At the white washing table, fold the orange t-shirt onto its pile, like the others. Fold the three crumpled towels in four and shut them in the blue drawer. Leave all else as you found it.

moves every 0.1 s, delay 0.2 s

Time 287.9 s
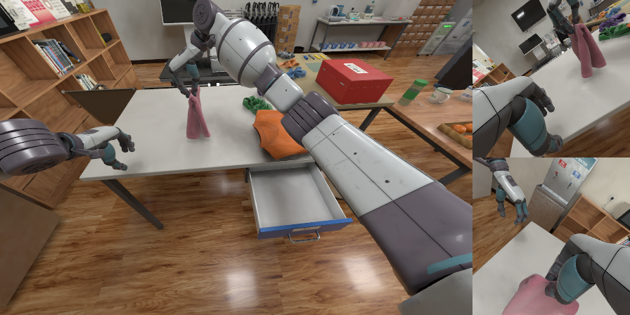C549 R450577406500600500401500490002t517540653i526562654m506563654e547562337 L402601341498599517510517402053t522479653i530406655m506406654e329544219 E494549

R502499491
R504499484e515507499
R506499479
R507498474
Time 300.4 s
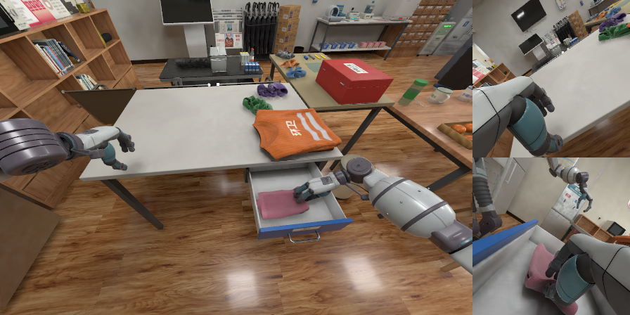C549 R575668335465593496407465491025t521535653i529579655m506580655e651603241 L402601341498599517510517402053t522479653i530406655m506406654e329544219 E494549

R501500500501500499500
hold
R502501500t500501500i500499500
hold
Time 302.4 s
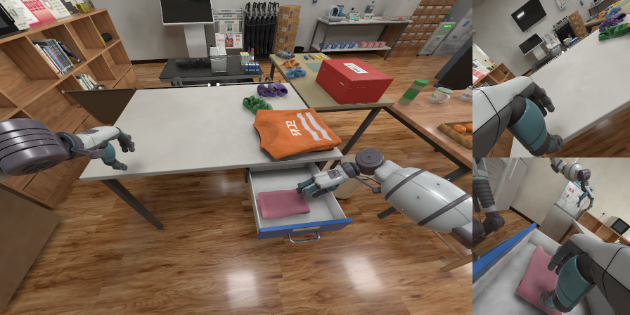C549 R580657335473596497404473490048t521524653i530592655m506592654e656595241 L402601341498599517510517402053t522479653i530406655m506406654e329544219 E494549

R498476499500501495500
R497476499500501495500
R496477500501501496500
R496480500501501496500
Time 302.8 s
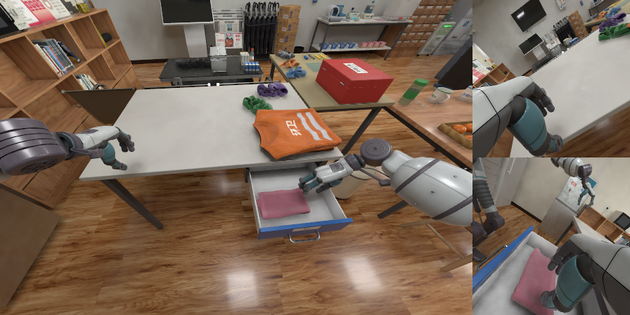C549 R579647335480598498402480492048t521524653i530592655m506592654e660586242 L402601341498599517510517402053t522479653i530406655m506406654e329544219 E494549

R497485500500501497500
R498490500500501498500
R499495500
R500498500500500500500
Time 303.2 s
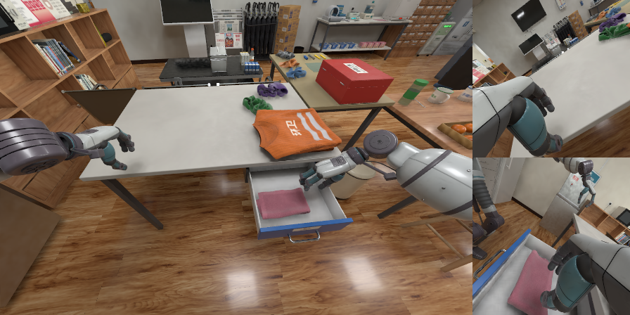C549 R578639335486599499401486493048t521524653i530592655m506592654e662581244 L402601341498599517510517402053t522479653i530406655m506406654e329544219 E494549

hold
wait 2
R499495500t500498500i500502500m500502500
R499489500500501499500 L501499500500501500500
R499480500500503499500t500498500i500502500 L502499500499502500500
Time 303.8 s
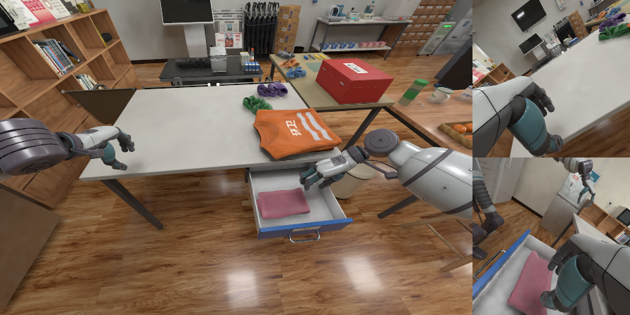C549 R578638335486599499401486493048t521524653i530592655m506592654e662580244 L402601341498599517510517402053t522479653i530406655m506406654e329544219 E494549

R499475500500504499500 L502499501499502500500
R498470501500504499500t500499500 L503498502499502500500
R497468501500504498500 L505497502499503500500
R496466502500505498500e506478503 L507497503499503500500
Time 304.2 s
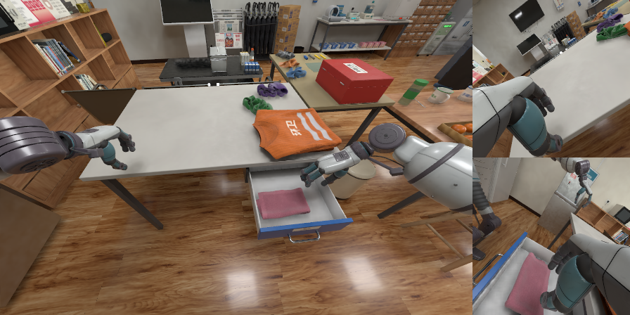C549 R578631335487599499401487497051t521522653i530594655m506594654e664576244 L403600341499599516508516402053t522479653i530406655m506406654e329544219 E494549

R496467502500505498500 L507497503499503500500
R495469502500505499500 L508496503499503500500
R495471503500506499500 L508496503499504500500
R494470505500509499500 L510495505499507500500
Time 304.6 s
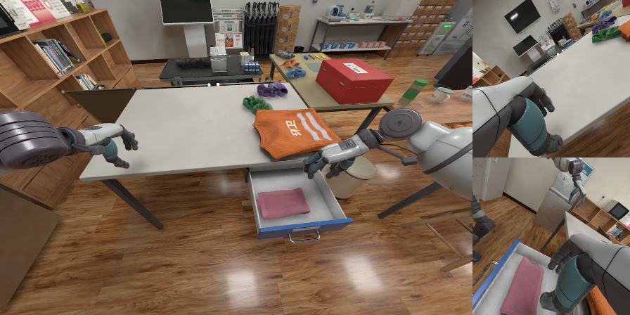C549 R576618336490600500401490503052t521522653i530594655m506594654e666568245 L405599342499599515504515401053t522479653i530406655m506406654e329545222 E494549

R493470509500512500500 L511494506498509500500
R491470513500513500500 L513493508498510500500
R489472517500513501500 L515492510498511500500
R487473521500514501500 L517492512498511500500
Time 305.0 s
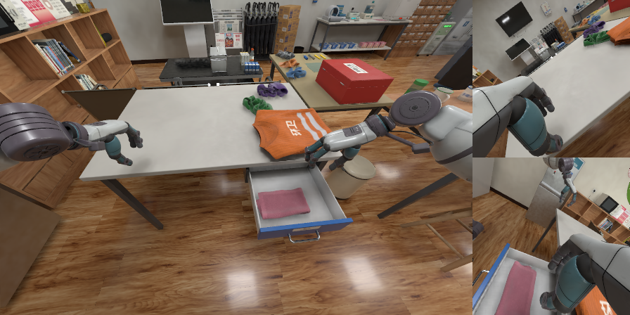C549 R574606338492600501401492515052t521522653i530594655m506594654e667563246 L409598344500599513495513401053t522479653i530406655m506406654e329546225 E494549

R487474523500514500500 L517493512498511500500
R486476524500514500500 L517493512499511500500
R486480525501514500500 L517493512499511500500
R486485524501514500500 L517494512499511499500
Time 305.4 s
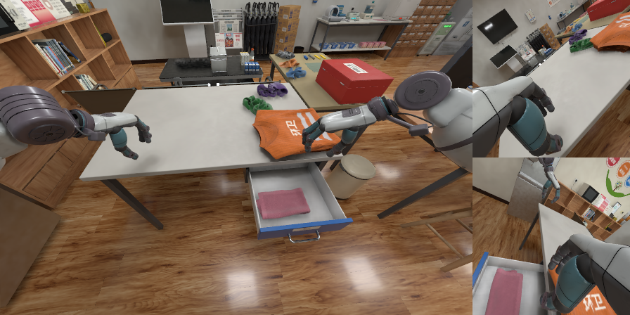C549 R569595346492600502406492534052t521522653i530594655m506594654e665566252 L416594348501599510480510403053t522479653i530406655m506406654e331548233 E494549

R486487524501514500500 L516495512499510499500
R486489524501514500500 L515495512500509500500e505500518
R485490525501514500500 L516495512500509500500
R485491526501514500500 L516496511500509500500
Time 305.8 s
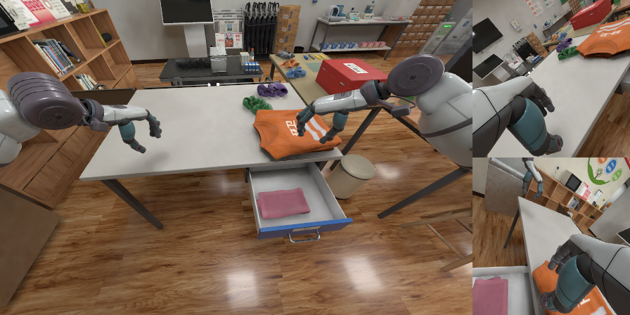C549 R564588356493600504415492552052t521522653i530594655m506594654e660572262 L423592353503600508465509407053t522479653i530406655m506406654e333550241 E494549

R484492527501514500500 L516497512500508499500
R484493528501514500500 L515497512500508500500
R483493528501514500500 L516497513500508500500
R483494529501514500500 L516497513500509500500
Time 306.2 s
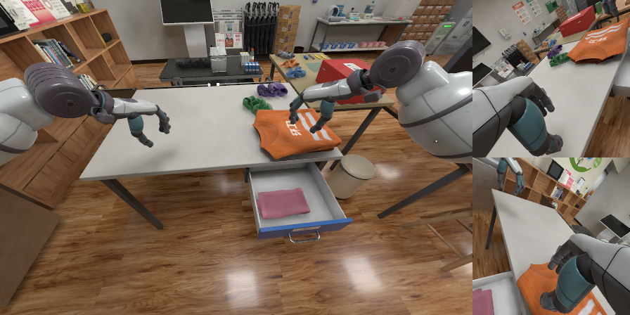C549 R557584366494600505427492568052t521522653i530594655m506594654e653576273 L429590358504600508454508412053t522479653i530406655m506406654e335550249 E494549

R483496530500514500500 L516497513500509499500
R485497528500513500500 L514498512501508499500
R486498525501511500500 L512499510501506500500
R489499519501508500500 L510499507500505500500
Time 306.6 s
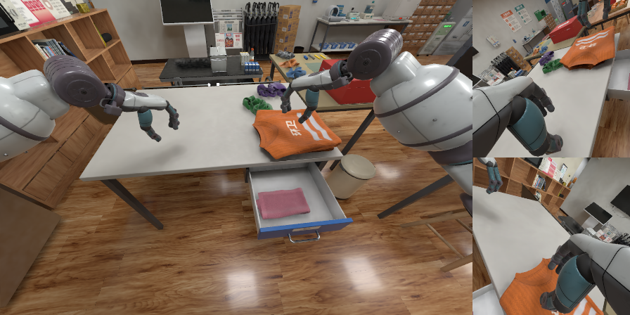C549 R551582378495600506441492581052t521522653i530594655m506594654e644580285 L436589363505600507443508418053t522479653i530406655m506406654e339552257 E494549

R493500513501506499500 L507498505500504500500
R497500507 L504499503
R499500502501501500500
hold
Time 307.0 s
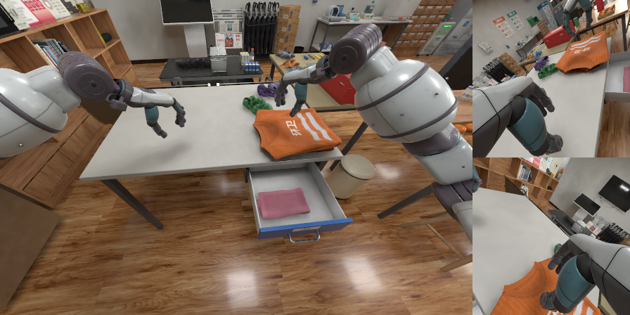C549 R546581387496600507452492587052t521522653i530594655m506594654e636582293 L440589366505600507437508423053t522479653i530406655m506406654e342553262 E494549

hold
hold
B503500500
B514500500
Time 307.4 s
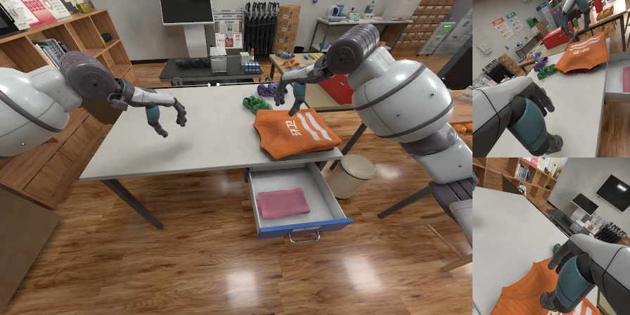C549 R546581387496600508453491588052t521522653i530594655m506594654e636582294 L440588367505600507437509423053t522479653i530406655m506406654e342553263 E494549

B528500500
B543500500
B555500500
R499504505 B562500500
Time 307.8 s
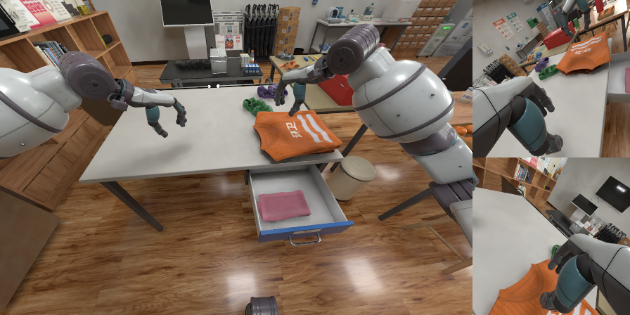C549 R546580388496600508453491588052t521522653i530594655m506594654e636583295 L440588367505600508437509423053t522479653i530406655m506406654e342554264 E494549

B564500500
B562500501
B556500501
B546500500
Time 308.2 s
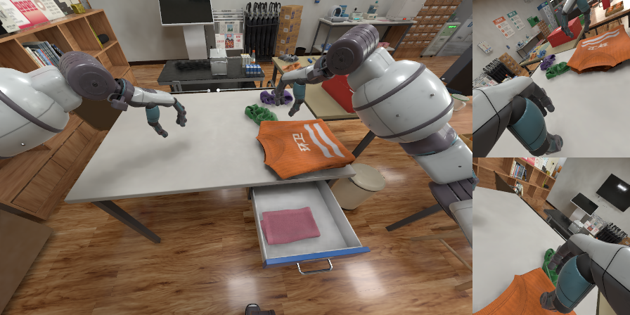C549 R546581387496600507453491588052t521522653i530594655m506594654e636582293 L440589366505600507437509423053t522479653i530406655m506406654e342553262 E494549

B533500500
B517500500
hold
hold
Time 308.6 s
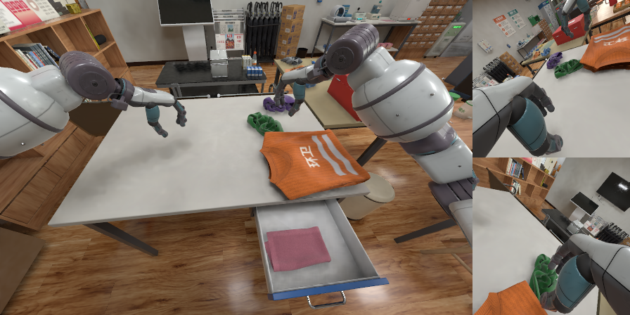C549 R546582387496600507453492588052t521522653i530594655m506594654e636582292 L440589366505600506437508423053t522479653i530406655m506406654e342553261 E494549

hold
hold
hold
hold
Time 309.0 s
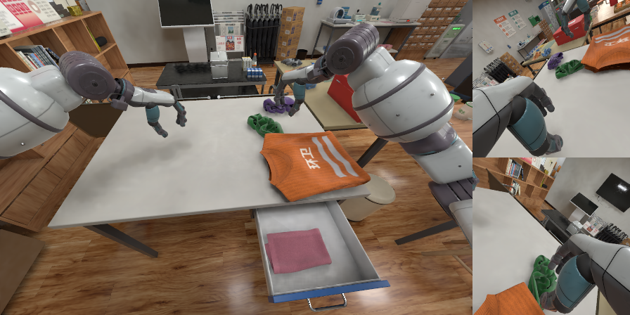C549 R546581387496600508453491588052t521522653i530594655m506594654e636582295 L440588367505600507437509423053t522479653i530406655m506406654e342553263 E494549

hold
hold
hold
hold
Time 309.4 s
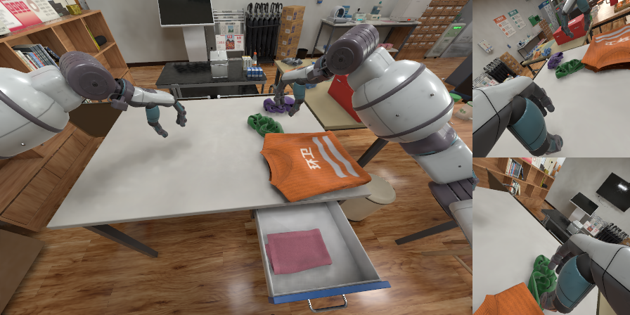C549 R546581387496600507453491588052t521522653i530594655m506594654e636582293 L440589367505600507437509423053t522479653i530406655m506406654e342553262 E494549

R499501505500498500500t500502500i500498500m500498500
R497500509500495500500t500505500i500495500m500495500
R495501515500492500500t500505500
R494502520499490499500t500505500i500495500m500495500
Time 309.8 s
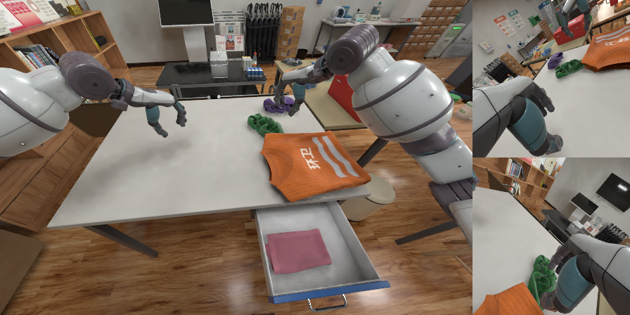C549 R546581388496600508452491587052t521522653i530594655m506594654e636582294 L440589367505600507437509423053t522479653i530406655m506406654e342553262 E494549

R493504525499488499500t500504500i500495500m500495500
R492505527500486499500t500504500i500495500m500495500
R491508527500485500500t500504500i500497500
R491508526500485500500t500505499i500497499m500499500
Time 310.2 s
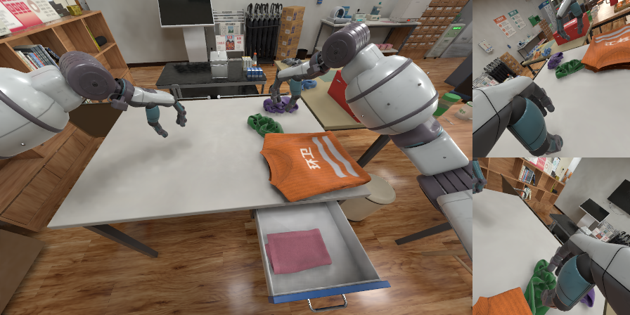C549 R543582395496600506441493580040t521528653i530587655m506588654e631582299 L440588367505600507437509423053t522479653i530406655m506406654e342553262 E494549

R491509525500485499500t500501500i500499500
R491510524500485499500t500501500i500499500m500499500
R491511523499485499500t500505499i500497499m500498499
R492511522499486499500t499500500i500501500m500499500
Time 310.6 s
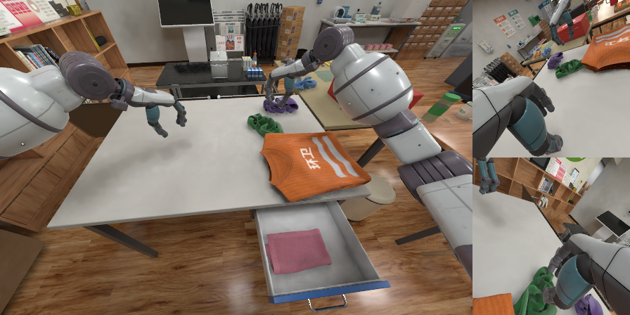C549 R540585406495600504425493566031t522532653i530583654m506585654e622582307 L440589367505600507437509423053t522479653i530406655m506406654e342553262 E494549

R491512520500487499500t500499500m500501500
R491514519500489499500m500501501
R491517518500490498500
R491518518500490498500
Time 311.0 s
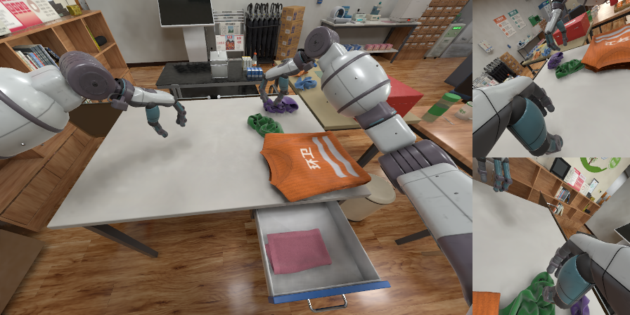C549 R536590415496600502413495549030t521533653i530583654m506584654e613580314 L440589367505600507437509423053t522479653i530406655m506406654e342553262 E494549

R491522517500491498500
R491523516499491498500
R492523513499492498500
R493520511500493498500
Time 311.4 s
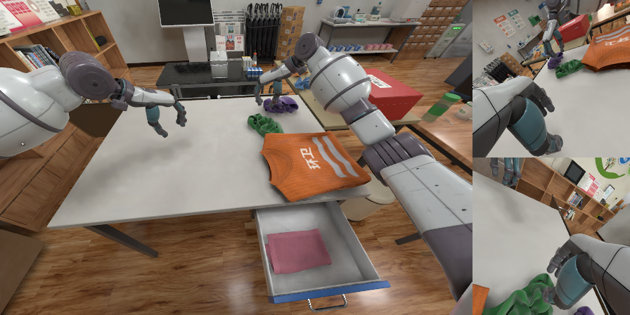C549 R533597422497600501407497536032t521532653i530584654m506584655e603580320 L440589367505600507437509423053t522479653i530406655m506406654e342553262 E494549

R495516508500494499500
R497511505500496499500
R498506502
hold
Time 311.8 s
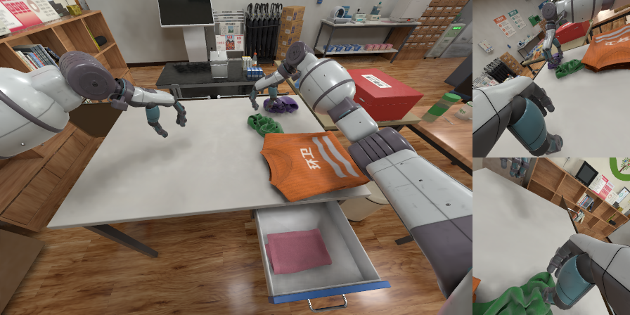C549 R530606426500600500404500526032t521532653i530584654m506584655e596579324 L440589367505600507437509423053t522479653i530406655m506406654e342553262 E494549

R500499500501500500500
hold
hold
R499502500t500503500i500497500m500496500
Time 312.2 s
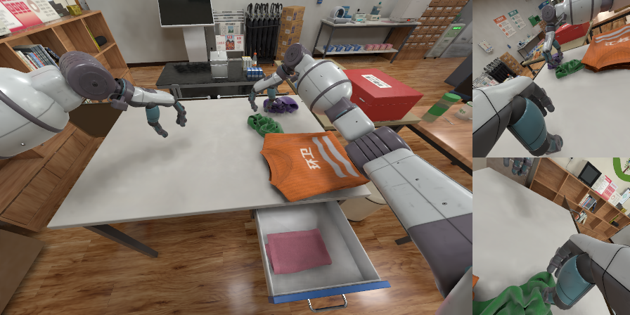C549 R529607427500600500403500525032t521532653i530584654m506584655e594579324 L440589367505600507437509423053t522479653i530406655m506406654e342553262 E494549

R498504501t500502500i500499500m500499500
R496507500t501509498i500495499m500497499
R494508500t500501500i500499500m500499500
R494511500t500504499i500498499m500498499
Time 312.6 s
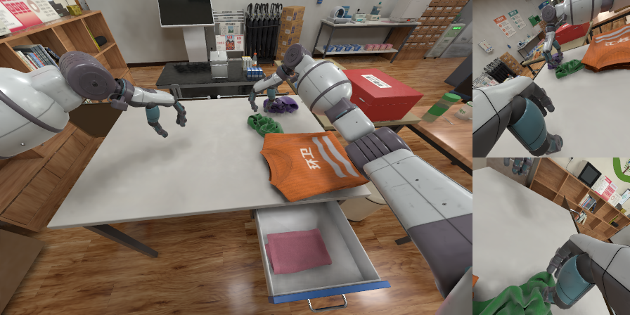C549 R529608427500600500403500525029t522534653i530583654m506582655e594579324 L440589367505600507437509423053t522479653i530406655m506406654e342553262 E494549

R495512501t500508499i500495499m500496499
R497513500t499497501i500502501m500501500
R498513500t500501500i500499500m500499500
R499514500t499494501i500502501m500501501
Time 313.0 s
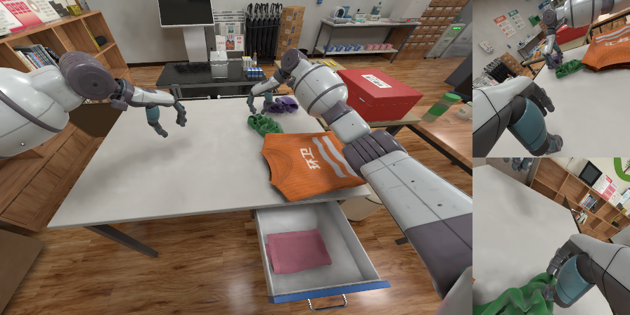C549 R527612427500600500403500525021t522539652i530580653m506580654e593581324 L440589367505600507437509423053t522479653i530406655m506406654e342553262 E494549

R499514500e501503499
R499512500t500497501
R500510500
R500508500
